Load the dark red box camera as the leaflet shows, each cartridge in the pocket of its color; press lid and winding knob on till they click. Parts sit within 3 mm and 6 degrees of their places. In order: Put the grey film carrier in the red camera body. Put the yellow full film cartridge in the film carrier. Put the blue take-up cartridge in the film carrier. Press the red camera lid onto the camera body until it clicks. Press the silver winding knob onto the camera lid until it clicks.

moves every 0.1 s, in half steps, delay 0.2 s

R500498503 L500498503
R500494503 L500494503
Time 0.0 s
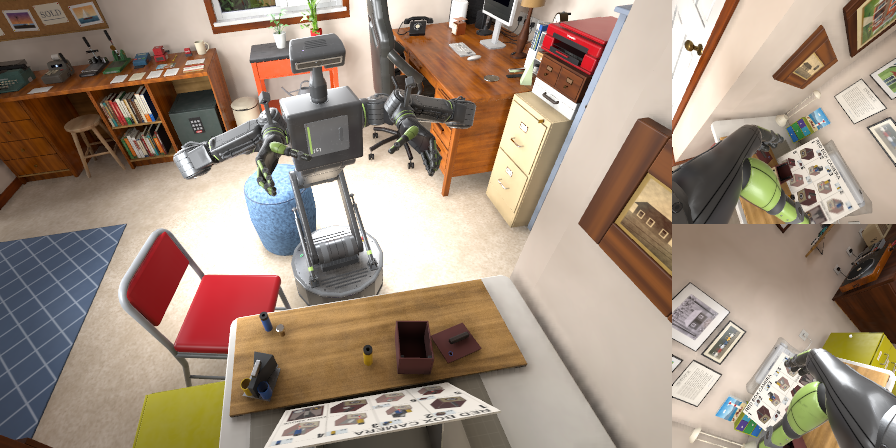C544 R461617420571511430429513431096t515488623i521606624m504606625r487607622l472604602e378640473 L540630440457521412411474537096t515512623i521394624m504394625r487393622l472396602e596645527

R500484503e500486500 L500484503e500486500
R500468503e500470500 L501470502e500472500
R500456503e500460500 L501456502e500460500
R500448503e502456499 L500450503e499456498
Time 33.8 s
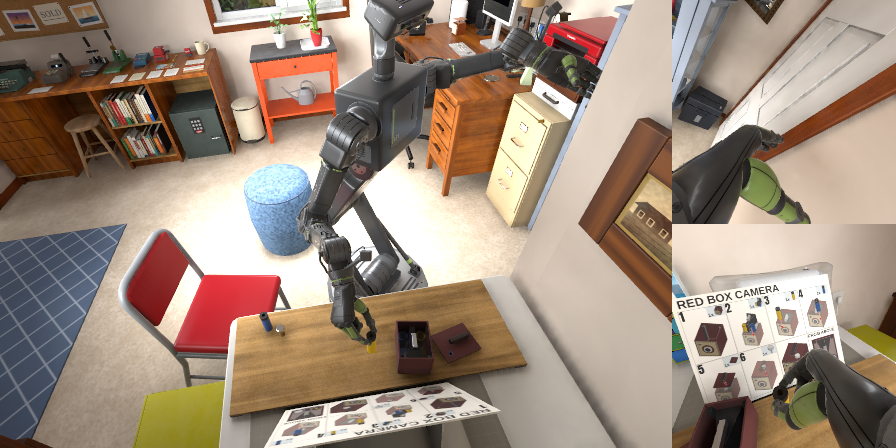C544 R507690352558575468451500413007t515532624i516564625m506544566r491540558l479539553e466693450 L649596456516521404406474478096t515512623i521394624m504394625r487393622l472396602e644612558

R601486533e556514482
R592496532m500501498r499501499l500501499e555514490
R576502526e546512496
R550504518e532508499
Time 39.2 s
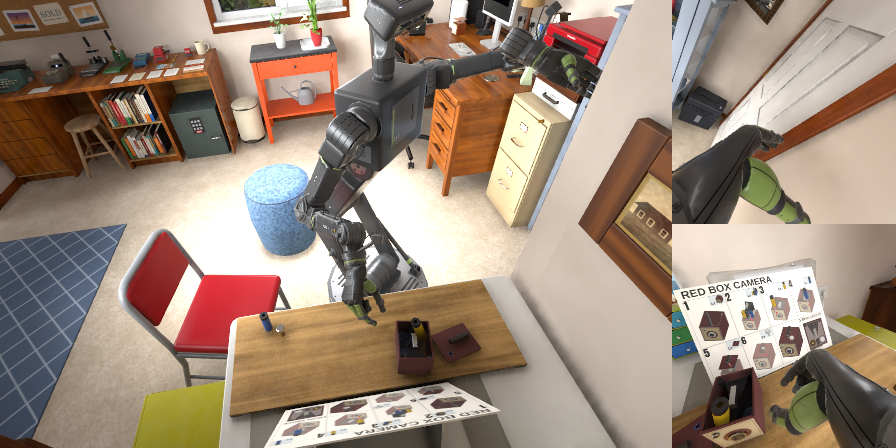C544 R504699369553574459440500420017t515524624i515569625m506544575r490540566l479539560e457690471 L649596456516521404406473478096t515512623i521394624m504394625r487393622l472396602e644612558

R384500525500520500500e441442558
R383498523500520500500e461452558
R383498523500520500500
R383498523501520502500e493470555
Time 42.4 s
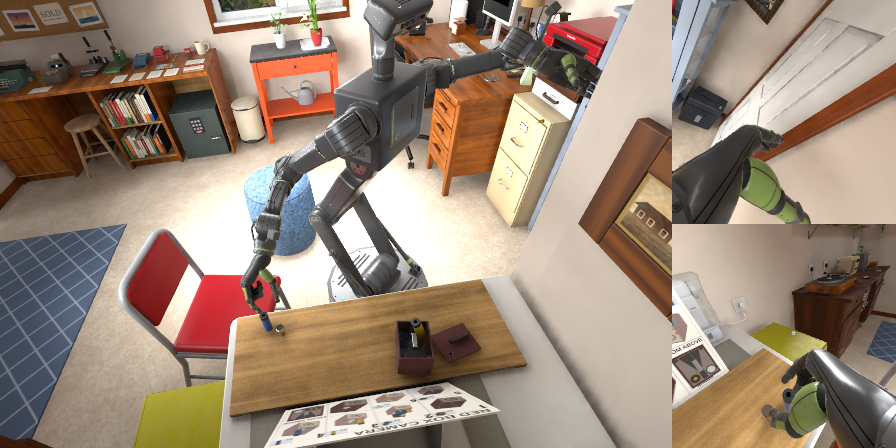C544 R440700381539574445418500442025t515519624i515575626m506544574r490540566l479539560e446673498 L649596456516521404406474478096t515512623i521394624m504394625r487393622l472396602e644612558

R612484478494470492500e490506473
R611484476493466493500
R611484476494464492500
R611484476494464492500
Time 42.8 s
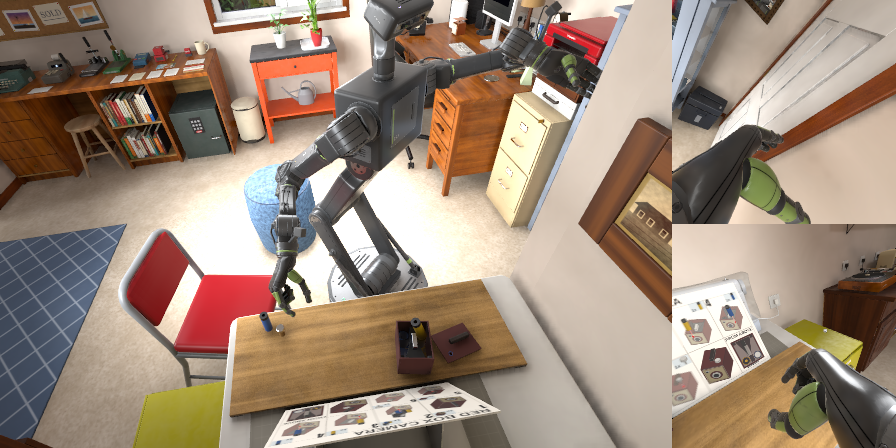C544 R465697375553569451432500426026t515519624i515575626m506544574r490540566l479539560e445675492 L649596456516521404406473478096t515512623i521394624m504394625r487393622l472396602e644612558

R611484476496466491500
R611484476496466491500
R611486476496466491500
R612486478496468491500
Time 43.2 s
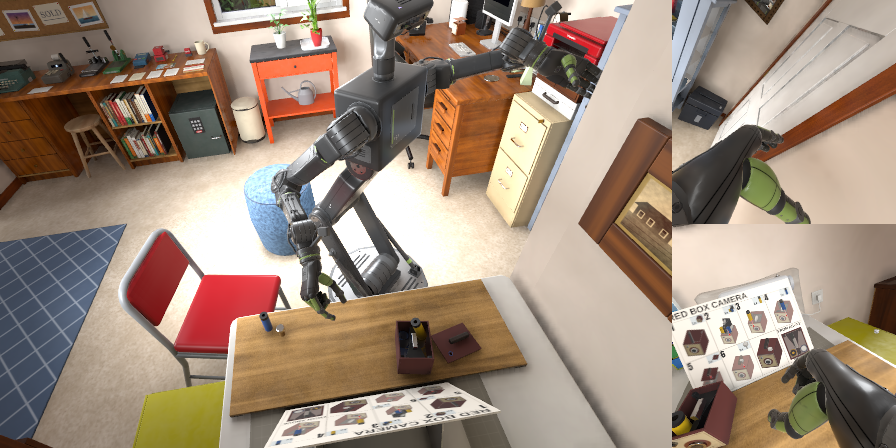C544 R490693370569564465454500411026t515519624i515575626m506544574r490540566l479539560e442677478 L649596456516521404406474478096t515512623i521394624m504394625r487393622l472396602e644612558

R612484478497472492500e510514416
R610486477498476494500e520514416
R592492480499482496500e528516430
R569498487499488496500e528518450
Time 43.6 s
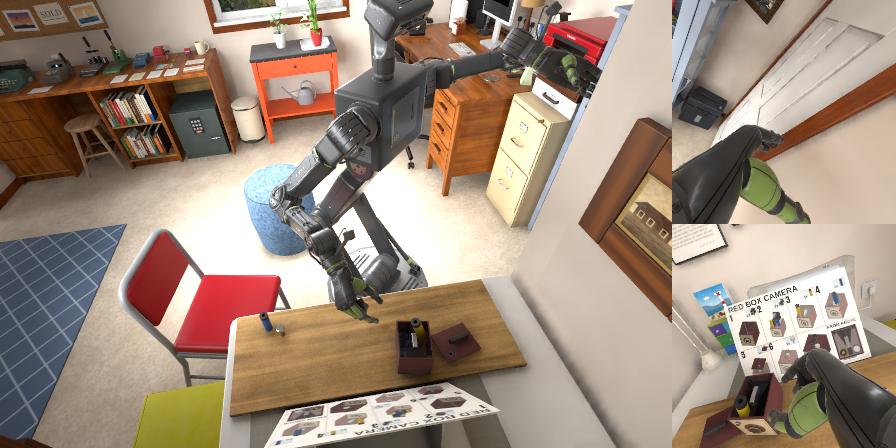C544 R515690365579558480476500403026t515519624i515575626m506544574r490540566l479539560e445681460 L649596456516521404406474478096t515512623i521394624m504394625r487393622l472396602e644612558

R540502493e518514474
R517504500e511508492
R504504502e504502499
Re503502500
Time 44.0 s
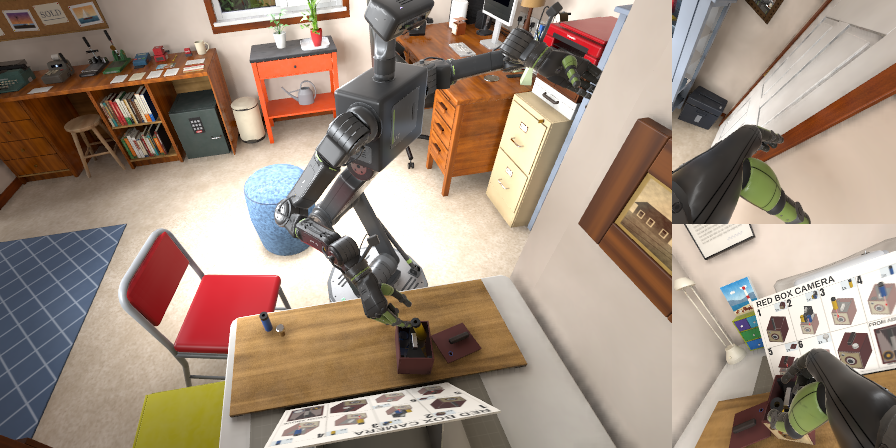C544 R529691362581557486483500401026t515519624i515575626m506544574r490540566l479539560e449683453 L649596455516521404406473478096t515512623i521394624m504394625r487393622l472396602e644612558

hold
hold
hold
hold
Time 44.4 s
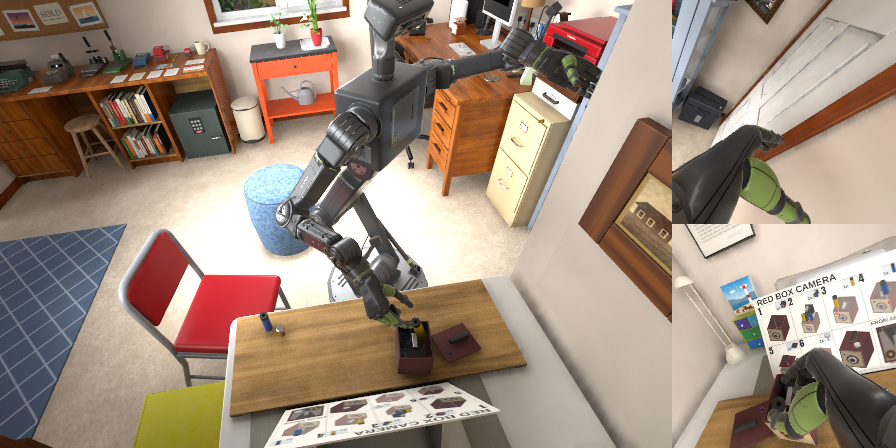C544 R529691362581557486483500401026t515519624i515575626m506544574r490540566l479539560e449684453 L649596456516521404406473478096t515512623i521394624m504394625r487393622l472396602e644612558

hold
hold
hold
R498498504
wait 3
R506512501500498500500t500503500i500497500
R513524501t501508499i501492499m500500498r500500498l500501498
